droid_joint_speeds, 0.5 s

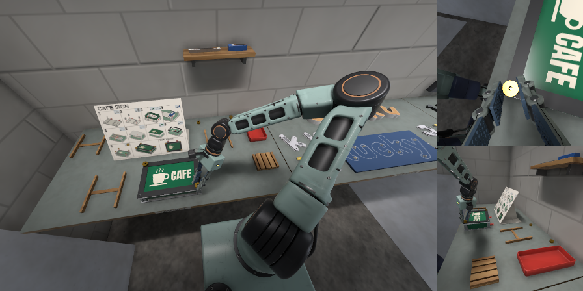R joints 54 62 77 136 -49 44 -62, 288 172 91, -24 42 -88, 86 51 0, 24. Torso joints 379. Base. Head -8 50. Camera -4 124 690, 63 -9 -77, -15 -99 0

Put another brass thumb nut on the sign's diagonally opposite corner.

[0.00, 0.00, 0.00, 0.00, 0.00, 0.00, 0.00, 0.71, 0.000, 0.000, 0.000, 0.000, 0.00, 0.00]
